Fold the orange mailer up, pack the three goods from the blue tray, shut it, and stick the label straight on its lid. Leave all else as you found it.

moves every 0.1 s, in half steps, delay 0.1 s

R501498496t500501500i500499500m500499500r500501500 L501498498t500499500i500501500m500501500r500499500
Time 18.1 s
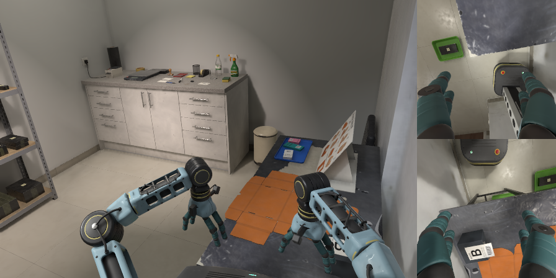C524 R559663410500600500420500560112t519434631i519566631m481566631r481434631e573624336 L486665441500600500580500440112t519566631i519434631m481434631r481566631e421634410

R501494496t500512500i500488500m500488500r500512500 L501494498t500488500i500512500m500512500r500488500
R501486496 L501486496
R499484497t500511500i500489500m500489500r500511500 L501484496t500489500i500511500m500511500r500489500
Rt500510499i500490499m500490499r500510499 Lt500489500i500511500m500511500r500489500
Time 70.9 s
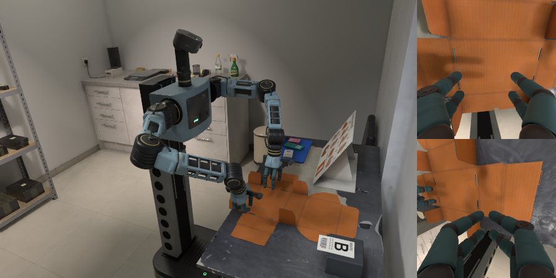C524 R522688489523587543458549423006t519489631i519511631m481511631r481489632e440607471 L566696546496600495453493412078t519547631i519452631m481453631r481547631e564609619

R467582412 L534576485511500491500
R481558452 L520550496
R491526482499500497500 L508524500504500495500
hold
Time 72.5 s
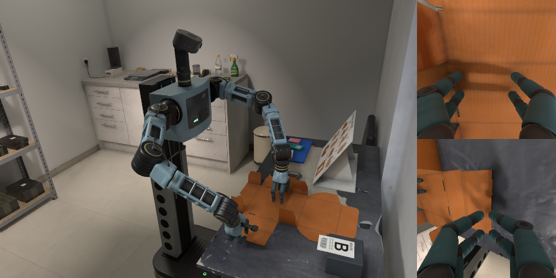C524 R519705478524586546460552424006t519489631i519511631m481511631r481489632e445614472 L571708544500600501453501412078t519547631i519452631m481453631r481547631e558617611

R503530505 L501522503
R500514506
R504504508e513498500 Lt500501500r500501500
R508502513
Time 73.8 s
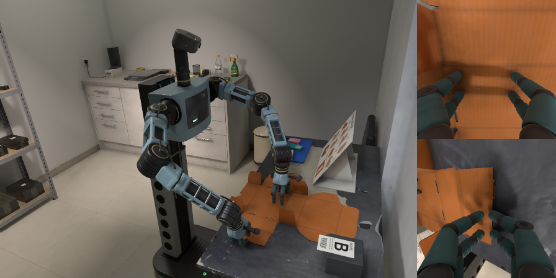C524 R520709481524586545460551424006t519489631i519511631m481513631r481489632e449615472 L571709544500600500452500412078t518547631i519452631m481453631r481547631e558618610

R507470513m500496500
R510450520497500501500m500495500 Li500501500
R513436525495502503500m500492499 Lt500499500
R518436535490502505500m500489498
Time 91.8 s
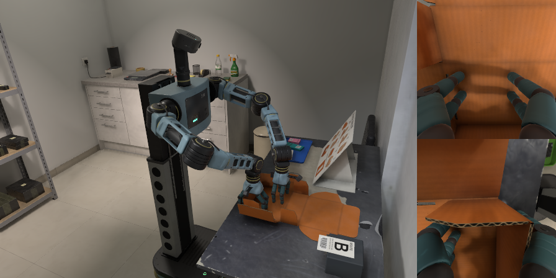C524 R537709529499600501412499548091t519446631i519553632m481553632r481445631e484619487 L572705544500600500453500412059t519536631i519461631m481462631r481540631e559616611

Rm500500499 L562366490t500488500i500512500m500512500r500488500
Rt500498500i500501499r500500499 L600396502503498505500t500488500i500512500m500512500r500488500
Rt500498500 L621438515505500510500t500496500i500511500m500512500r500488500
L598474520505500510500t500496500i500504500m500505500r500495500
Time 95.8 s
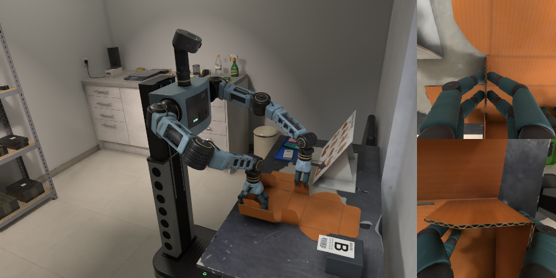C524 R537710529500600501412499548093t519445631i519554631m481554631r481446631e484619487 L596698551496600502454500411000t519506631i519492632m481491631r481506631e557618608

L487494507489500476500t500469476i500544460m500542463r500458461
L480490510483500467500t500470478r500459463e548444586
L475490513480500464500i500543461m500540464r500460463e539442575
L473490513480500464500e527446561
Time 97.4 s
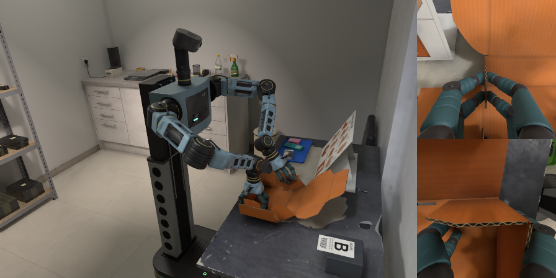C524 R537709529500600501412499548084t518447631i519547632m481547632r481448631e484618487 L586697556556578471454500411000t519505630i519493631m481493630r481505630e567607632

hold
Rt500501501i500502500m500501501r500504501 Lt500501499i500513492m500510493r500491493
Rt500500501i500503500m500502501r500503501 Lt500502499i500509494m500491499r500511501
Ri500504500m500503500r500502501 Lm500492498r500510500
Rt500500501i500504499m500503499r500501500 Lt500498498m500492498r500510500
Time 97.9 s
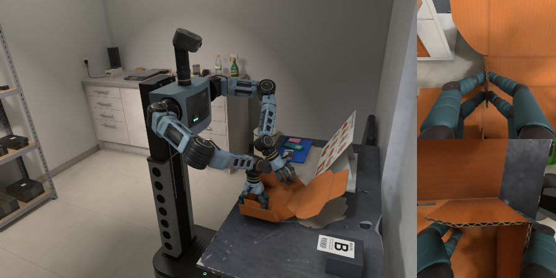C524 R537709529500600501412499548087t518446631i519549632m481549632r481447631e484619487 L585696556556578471454500411000t519509631i519494629m481489628r481512630e567608632

Rr500501500 Lt500493498m500488501r500512501
Rt500499500i500503499m500502500r500501500 Lt500489497m500485503r500515502
Lt500485495i500508495m500483502r500516501
hold
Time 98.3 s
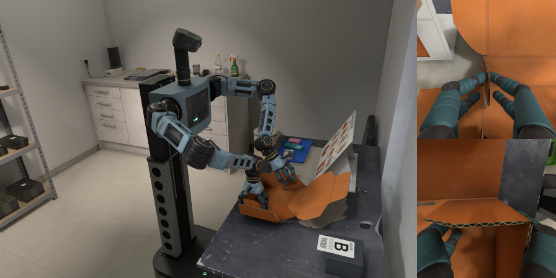C524 R537710529500600501412500548092t518445631i519553631m481553631r481447631e484619487 L585696556556578471454499411000t519507631i519492629m481474630r481526632e567607632

Ri500501500r500501500
Lt500500499m500494500r500505500
Rm500499500 Lt500501499i500511494
Li500510494
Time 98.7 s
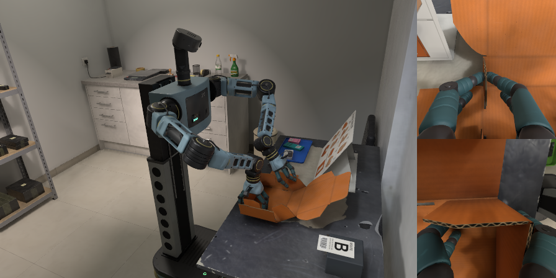C524 R537710529500600501412500548093t518445631i519554631m481553631r481446631e484619487 L585696556556578471454499411000t519507631i519492629m481466630r481533632e567608632

Rr500500501 Lt499497497i500508495
Lt499493496r500501500
L494500505t499490495
L486500510501498498500
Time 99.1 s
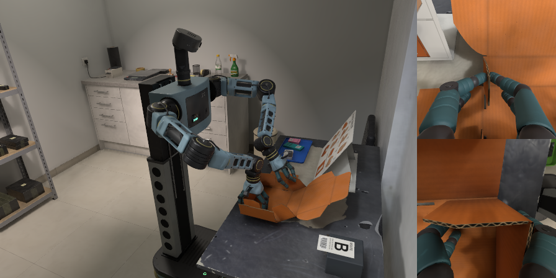C524 R537710529500600501412500548093t518445631i519554631m481553631r481446631e484619487 L585696556556578471454500411000t518508630i519494628m481465630r481535632e567608632

L476500516500498500500
L471502518502498501500
L469504518505498506500
L470504516508500513500
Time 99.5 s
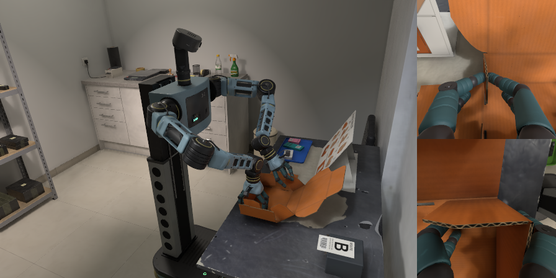C524 R537710529500600501412500547093t518445631i519554631m481553631r481446631e484619487 L582696558556578471455499411000t518506629i519492628m481465630r481535632e567608633

Rr500501500 L471506514510500520500
Rt500501500i500499500 L471506514513500525500
L472508514516500528500
L472510514518500531500
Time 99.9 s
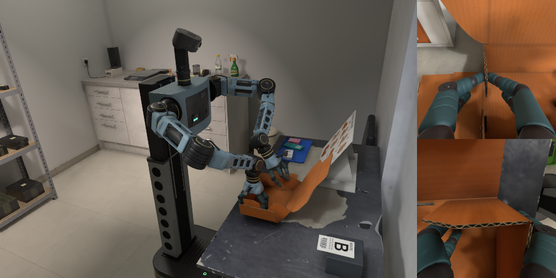C524 R537710529500600501412500547093t518445631i519553631m481553631r481447631e484619487 L577697561548584475455499411000t518506629i519492628m481465630r481535632e568606634

L475512513518500531500e500484492
Ri500501500 L476514511516500530500e500492494
Rt500500501 L481512509513500525500e500492494
L488508505t501499501
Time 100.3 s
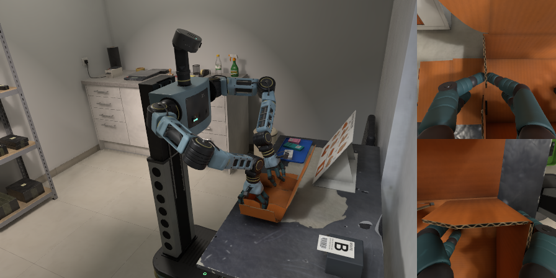C524 R537710529500600501412499547093t518445631i519553631m481553631r481446631e484619487 L573699563533593483455500411000t518506629i519492628m481465630r481535632e568604633

Lt502498502i500509495
Lt502497502
L500502500t501495501i500508495
Lt500493498
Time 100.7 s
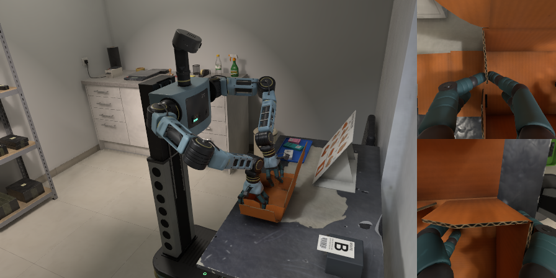C524 R537710529500600501412500547093t518444631i519554631m481553631r481446631e484619487 L571700564528595486455500411000t520508632i519493627m481465630r481535632e568604633

R499518496t500501500i500499500 Lt498491495
R504518493m500498500 L500506500
R509518490 L500510500
R509518490 L500514500
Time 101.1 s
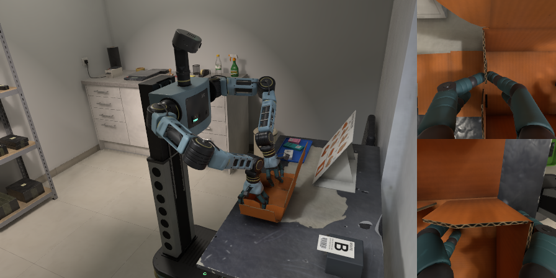C524 R537710529500600501412500547091t518446631i519553631m481553631r481448631e484619487 L571700564528595486455500411000t519506631i519492627m481465630r481535632e568604633

Rm500499500 L500514500t500500499
Rt500497500 L503514499t500499497
Ri500501500m500500501r500497500 Li500508495
Lt499495496
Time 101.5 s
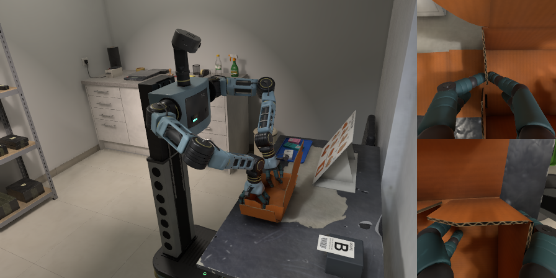C524 R538709529500600501412500547089t518448631i519553631m481553631r481450631e485619487 L571701564529595485455500411000t519508630i519494625m481465630r481535632e567605633

Lt499492496
Lt499489496i500507495
hold
L502506501
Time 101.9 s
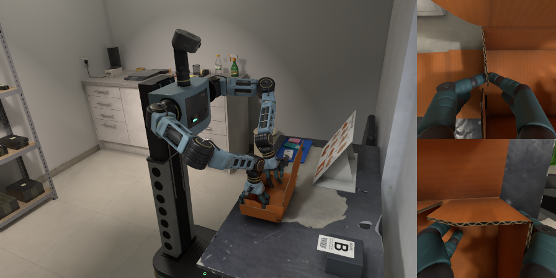C524 R538709529500600501412500547090t518448631i519554631m481554631r481450631e485619487 L571702564529595485455500411000t518507629i519493624m481465630r481535632e567605633

L502510501
L502514501
hold
hold
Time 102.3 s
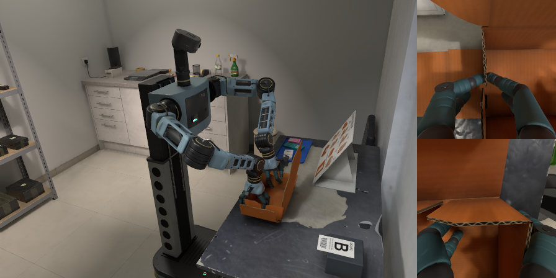C524 R538709529500600501412500547090t518448631i519554631m481554631r481450631e485619487 L571702564528595485455500411000t518506629i519492624m481465630r481535632e567606632

hold
hold
Lt500507503i500508501m500511502r500485500
Lt500511504m500514500r500486500
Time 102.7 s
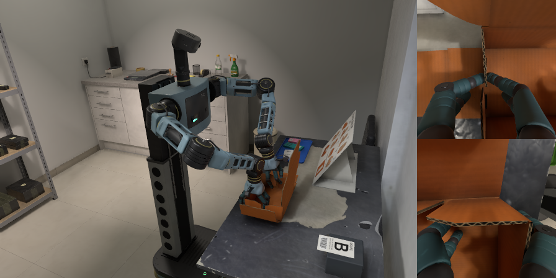C524 R538709529500600501412500547091t518447631i519554631m481554631r481449631e485619487 L571703564529595485455500411000t518509631i519494625m481469631r481530632e567606632

Lt500513505m500516499r500486500
Lm500516497r500486499
R499518496 Lt500499500i500503500m500515497r500486498
Lt500491497m500514497r500486497
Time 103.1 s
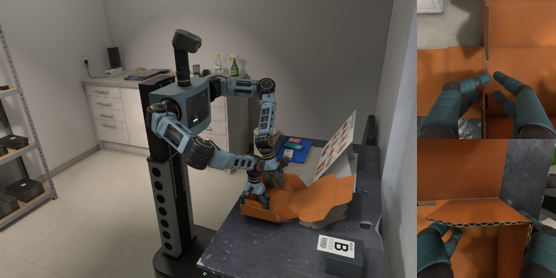C524 R539710529500600501412500547091t518447631i519554631m481554631r481449631e485619487 L571703564528595486455500411001t518517634i519500625m481487628r481513631e567606632

Lt500489496m500513496r500489497
Lt500492497i500501500m500513496r500493498
Lm500513496r500495499
Lm500513495r500492498
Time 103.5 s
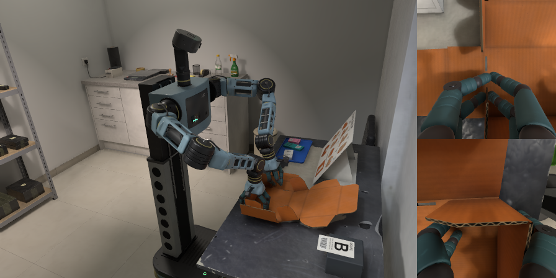C524 R539709529500600501412500547091t518447631i519554631m481554631r481448631e485619487 L571703564528595486455500411000t518511632i519500626m481494627r481509630e567606632

Lm500513494r500487496
Lr500485495
Lr500483493
Lr500482491
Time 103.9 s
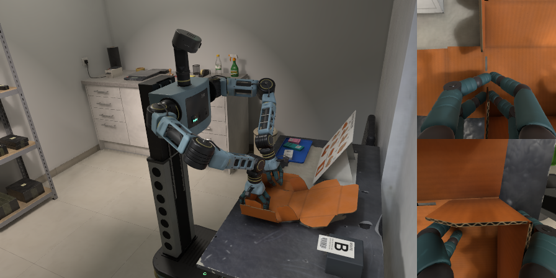C524 R539709529500600501412500547091t518447631i519554631m481553631r481448631e485619487 L571703564528595486455500411000t518511632i519500626m481494628r481508631e567606632

R499512496
R497502497
R494496498
R487494502
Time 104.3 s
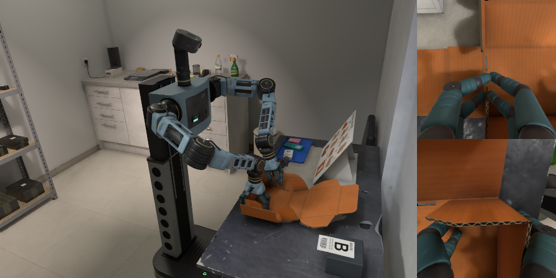C524 R539709528499600502412498547092t518446631i519554631m481553632r481447631e485619487 L572703564528595486455500411000t518511632i519500626m481494628r481507631e567606632

R484494505t501500500i500499500m500499500r500501500
Rt500501500i500498500r500501500
Ri500501500m500502500r500499500 L497500501
Ri500501500
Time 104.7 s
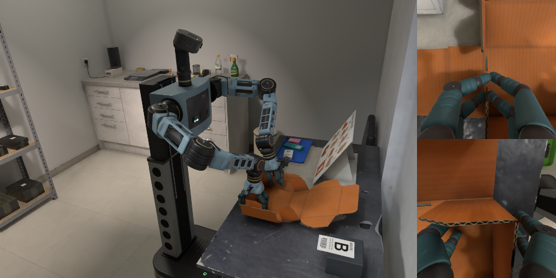C524 R537709529497600502412497548092t519446631i519553631m481552632r481447631e484619486 L572703564528595486455500411000t518511632i519500626m481494628r481507631e568606633

R497500501
hold
Lt500508499i500489505r500496497
Lt500516499i500485504r500494495
Li500486504r500492495
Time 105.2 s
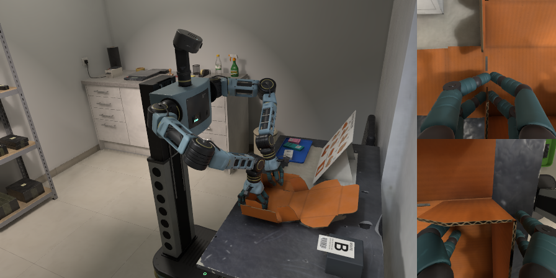C524 R536709529497600502412496548092t518446631i519554631m481554632r481446631e484619486 L572703564528595486455500411008t518517631i519493629m481495628r481510631e567606633

Li500487502r500487493
Li500487501r500483492
Li500488501
hold
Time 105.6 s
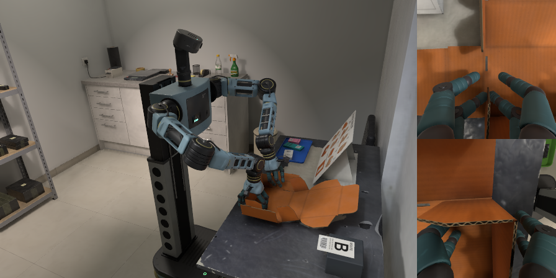C524 R536709529497600502412496548092t518446631i519554631m481554632r481446631e484619486 L572703564528595486455500411033t518527631i519478631m481495628r481509630e567606632

hold
hold
hold
R498456499t500512500i500488500m500490500r500511500
R499414497 L500502500
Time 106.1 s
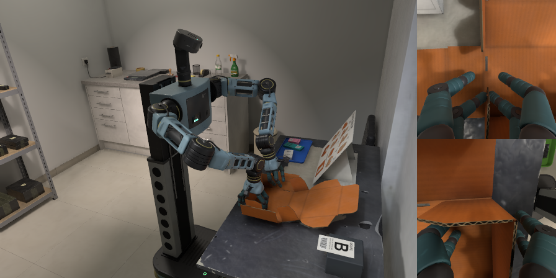C524 R536708529497600502412496548088t518448631i519553631m481553632r481448631e484618486 L572703564528595486455500411037t518527631i519474631m481495628r481509630e567606632

R499378496t500511500i500488500m500490500r500511500 L500504500
R502372492499496502500t500511500i500489500m500490500r500511500e488436479
R514390483500478500500t500512500i500488500m500490500r500511500 L500504500
R525418474500456500500t500512500i500488500m500490500r500511500 L500506500
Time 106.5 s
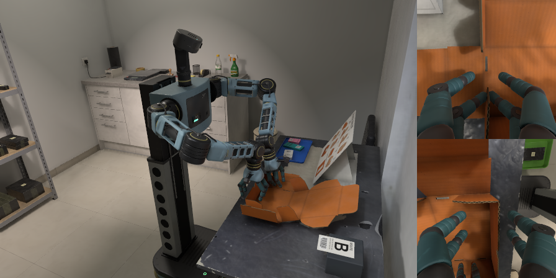C524 R537688528498600502411497545058t518464631i519538631m481540632r481462632e481608482 L572703564528595486455500411037t518527631i519474631m481495628r481509630e567606632

R536446465501436498500t500512500i500488500m500489500r500512500
R542464459499424497500t500505500i500488500m500488500r500512500 L500506500
R547472456499420497500t500506500i500495500m500488500r500506500
R550480455499418497500i500495499m500493499r500506499
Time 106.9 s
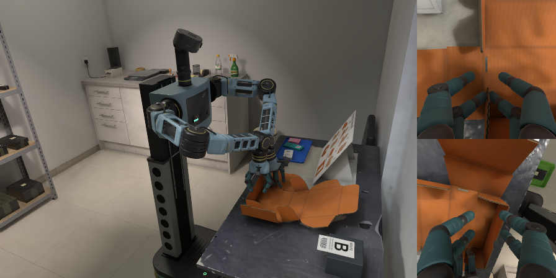C524 R545680520498600501400498502034t518475631i519525631m481526632r481474632e482605482 L572704563528595486455500411037t518527631i519474631m481495628r481509630e567607632

R552484455499418497500t500504499i500495499m500495499r500505499 L499502502
R554490454501416496500t500510497i500484495m500486495r500517495
R559496453503416499500t500504499i500495499m500493499r500506499
R562504450504416501500t500498501i500502501m500501501r500498501
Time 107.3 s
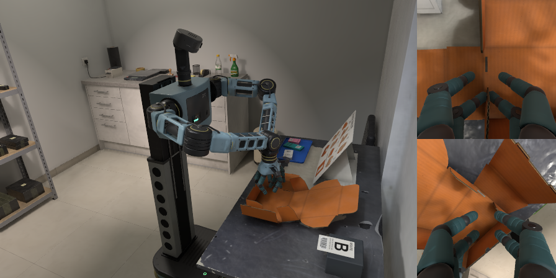C524 R553678513498600501408499462017t518482629i519515629m481517629r481485629e485605485 L572704563528595486455500411037t518527631i519474631m481495628r481509630e567607632

R566510451505418504500
R566512451505418504500m500505501
R567514454506418502500t500499500
R562516455506420502500
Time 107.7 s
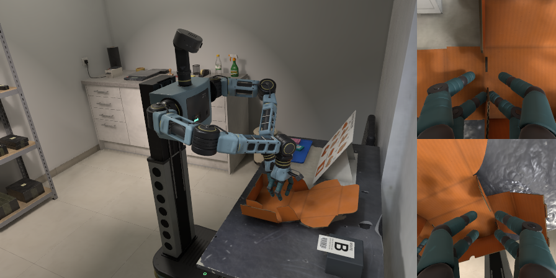C524 R564680505494600503435499424028t518477631i519522631m481522631r481478631e493608492 L572704563528595486455500411037t518527631i519474631m481495628r481509630e567607632

R546512468504442501500i500501500
hold
hold
hold
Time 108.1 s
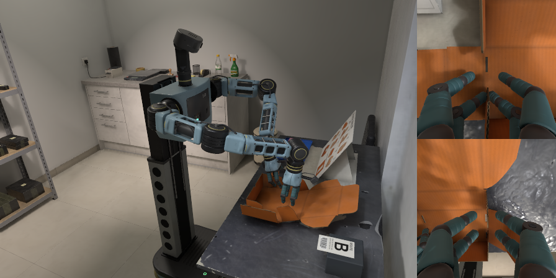C524 R570682501493600504456500410029t518477631i519522631m481523631r481478631e498610499 L572704564528595486455500411037t518527631i519474631m481495628r481509630e567607632

hold
hold
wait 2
R496498501
R493496502
